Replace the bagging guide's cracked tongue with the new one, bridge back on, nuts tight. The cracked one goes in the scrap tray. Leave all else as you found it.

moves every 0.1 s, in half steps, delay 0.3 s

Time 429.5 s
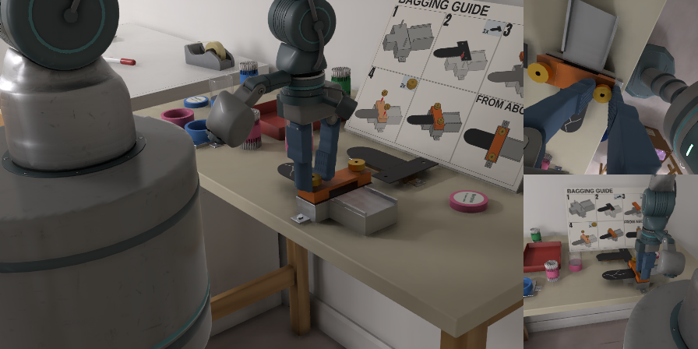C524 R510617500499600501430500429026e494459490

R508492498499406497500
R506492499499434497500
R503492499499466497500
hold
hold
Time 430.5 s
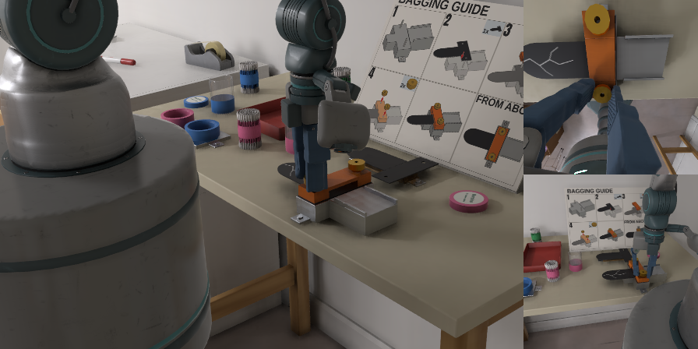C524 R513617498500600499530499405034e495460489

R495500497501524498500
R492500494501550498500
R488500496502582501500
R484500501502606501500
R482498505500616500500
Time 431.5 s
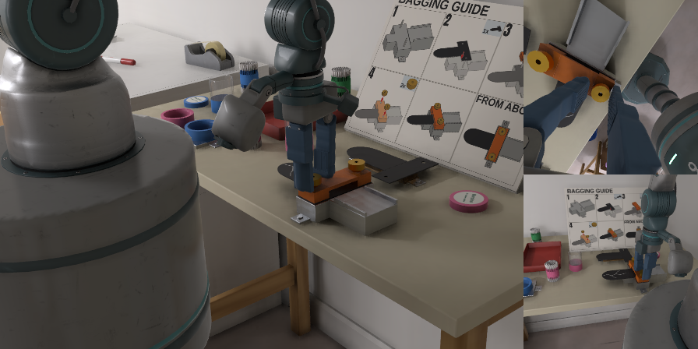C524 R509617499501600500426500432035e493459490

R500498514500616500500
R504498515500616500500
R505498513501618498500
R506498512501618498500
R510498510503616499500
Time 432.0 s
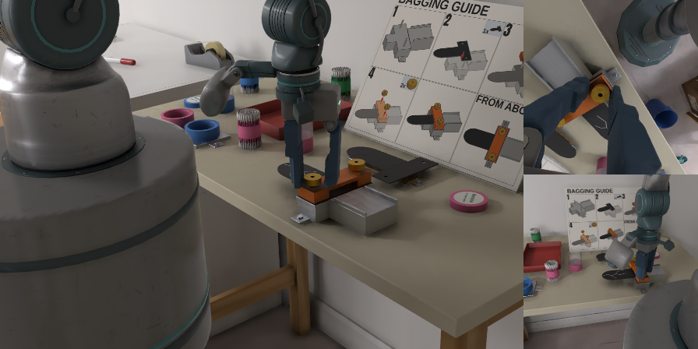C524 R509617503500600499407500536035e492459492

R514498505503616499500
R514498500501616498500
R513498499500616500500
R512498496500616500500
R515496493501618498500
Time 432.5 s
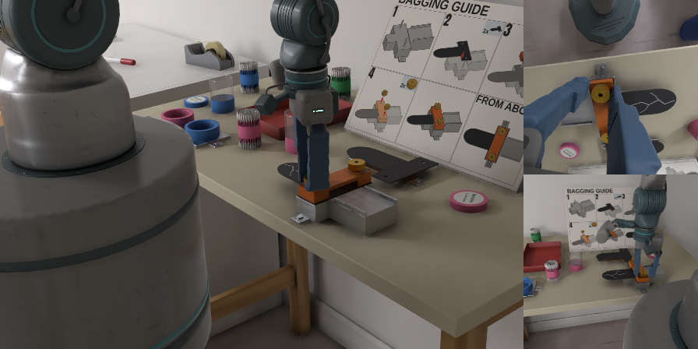C524 R512617506500600500480500598035e492460493

R511496488501618498500
R507498486501616498500
R504498483498616499500
R501498484498616499500
R499498484500616500500
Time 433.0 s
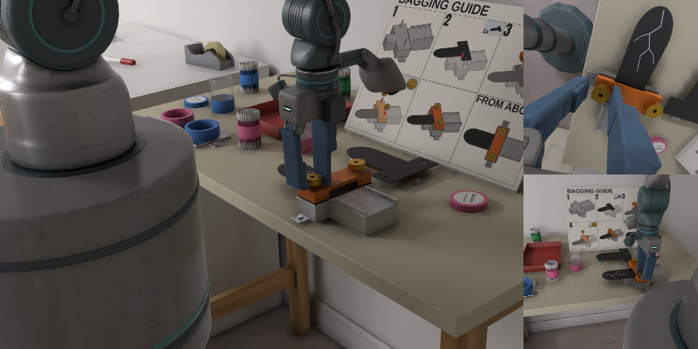C524 R516617504500600500585500553035e494460491

R496498485500612500500
R494498488500592500500
R490498493498566499480
R492498497498534499500
R496498499500510500500
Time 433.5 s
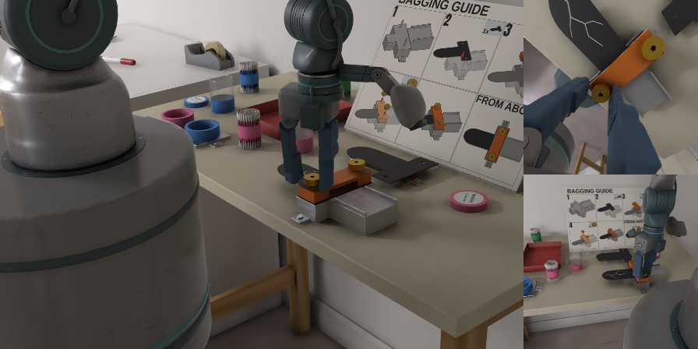C524 R516617500500600500587500451035e495460489

hold
R498498499500496500500
R501498503500476500500
R501498506500448500500
R502498508500418500500
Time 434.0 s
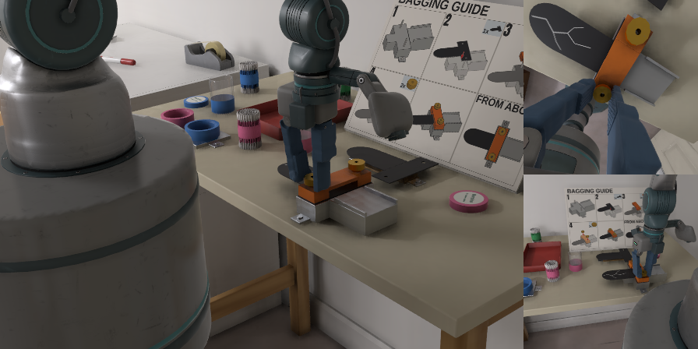C524 R515617499501600500574499433026e495460489

R502498511500396500500
R498498513500386500500
R495498514500382500500
R494498513500382500500
R489496512502384501500
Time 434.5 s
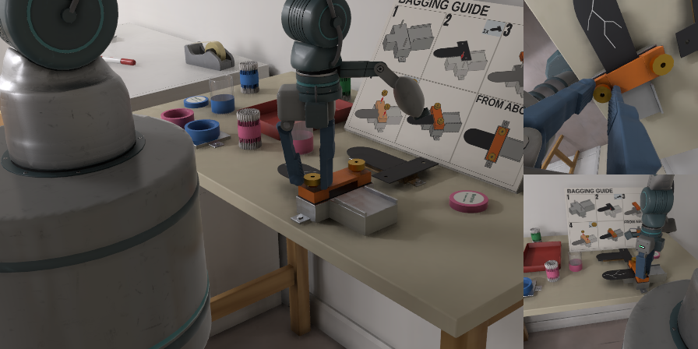C524 R516617501501600500600499495026e495460490

R487496508501384503500
R485496507499384502500
R483496503499384502500
R483496500499384502500
R482496497499384502500
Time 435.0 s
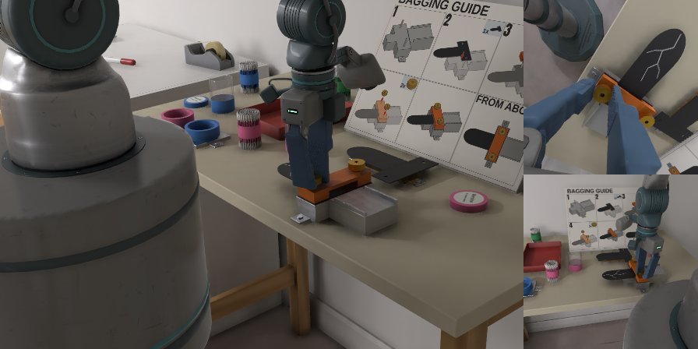C524 R514617504501600500558499581026e493460492

R485496494499382502500
R484496491497382501500
R486496488497384501500
R489496488497384501500
R493496485497384501500
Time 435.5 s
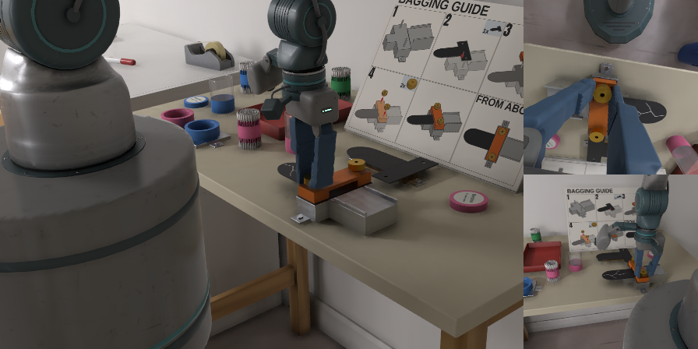C524 R511617505501600501444500583026e492460492

R496494485497382501500
R499494484497382501500
R501494484498382499500
R505494486498382499500
R506494487497384498500
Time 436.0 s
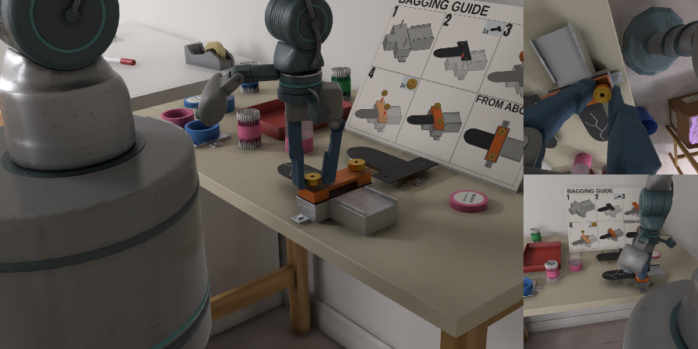C524 R509617502500600501401500487026e493459491

R508494491499384497500
R510494492498384499500
R512494496499386497500
R508494498501408498500
R506494499501434498500
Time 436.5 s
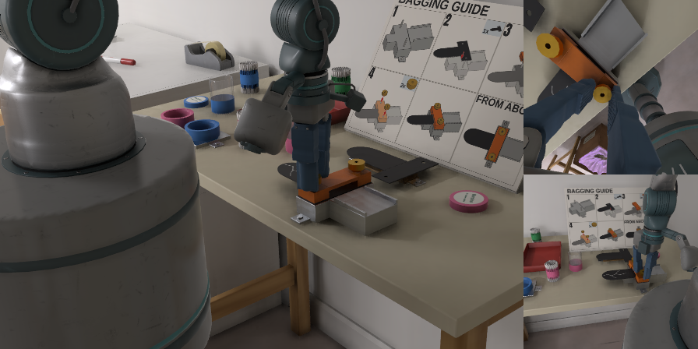C524 R511617499499600500467500406026e494459489

R503494499501464498500
hold
hold
R498494499501502498510
R498494499501502498509
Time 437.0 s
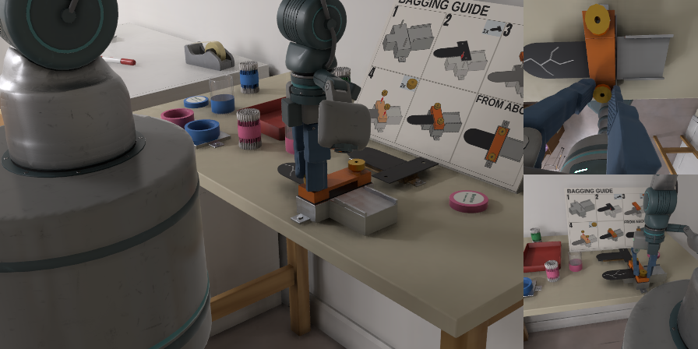C524 R513617499500600500530500405026e495459488

hold
R498494499500500500500
R498498499500504500500
R497500498500524500500
R492502494500550500500
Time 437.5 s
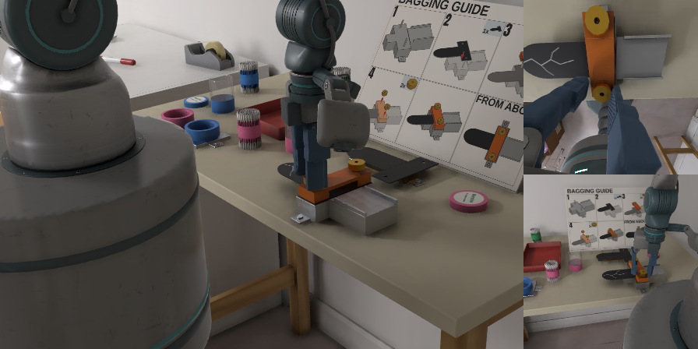C524 R513616498500600500529500404035e494459488

R486500495500582500500
R483498500500606500500
R484498506500616500500
R484498509500616500500
R486498510500616500500
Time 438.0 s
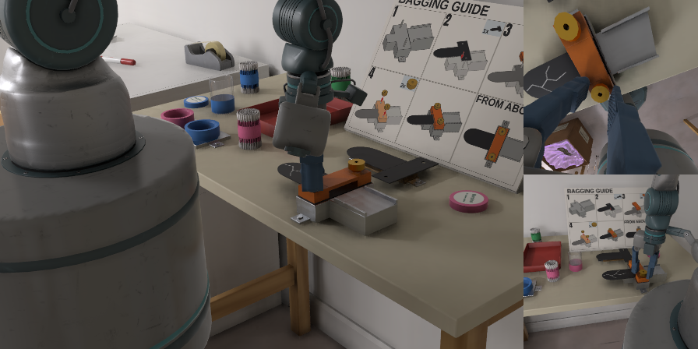C524 R512617498500600500483500401035e494459488

R489498512500618500500
R493498514502618501500
R494498515502618501500
R499498516500618500500
R503498514501616498500
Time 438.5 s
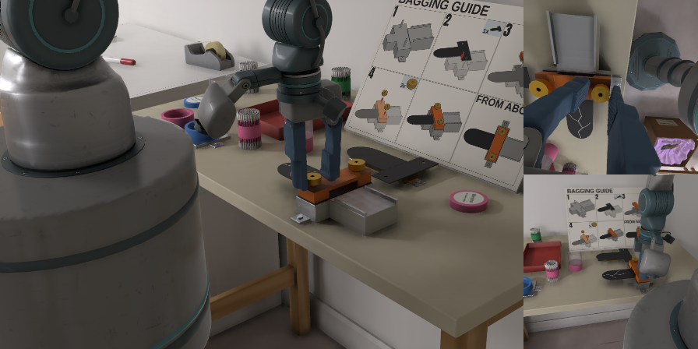C524 R509617501500600499404500471035e492459491

R505498513501616498500
R509498511503618499500
R512498508503618499500
R514498505500616500500
R513498502500616500500
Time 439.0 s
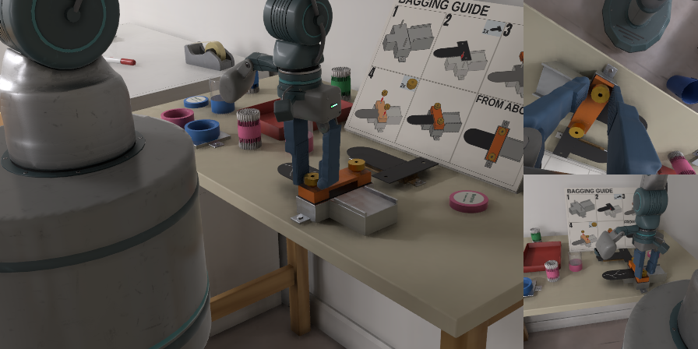C524 R510617505500600499431501572035e491459493

R513498499501616498500
R513498495501616498500
R513498492501616498500
R512498489500618500500
R508496488500618500500
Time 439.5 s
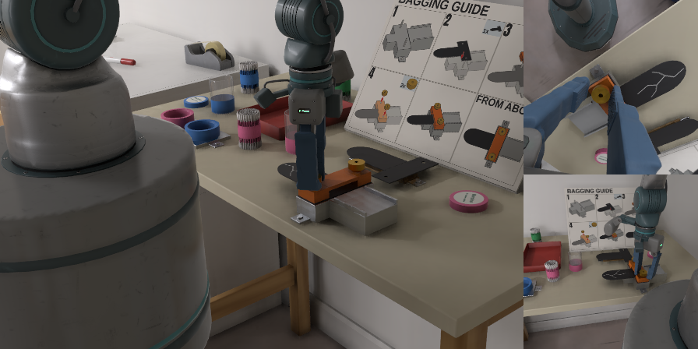C524 R513617505500600500534500594035e493460493

R503496485498616499500
R500498483498616499500
R497500483501616498500
R496500485501612498500
R494498488498592499500
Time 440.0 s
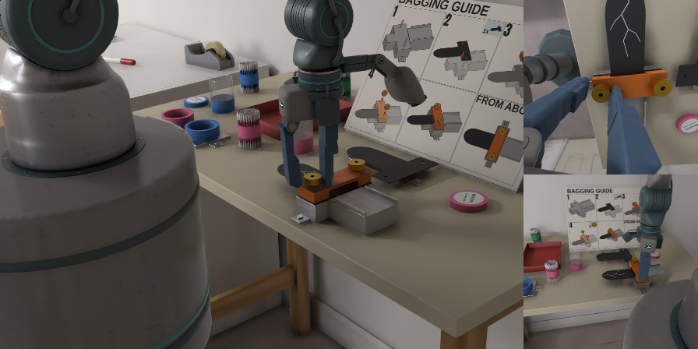C524 R516617502500600500599500511035e495460490

R490498493499566502480
R492498497500536500500
hold
hold
hold
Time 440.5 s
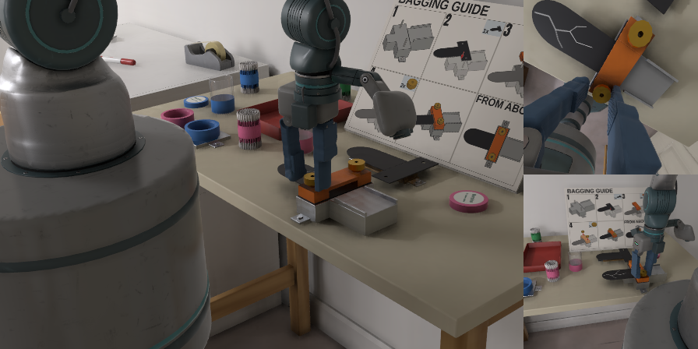C524 R515617499500600500575500434034e495460488

hold
R498496499500496500500
R499496502500476500500
R501496506499448502500
R502496508499418502500
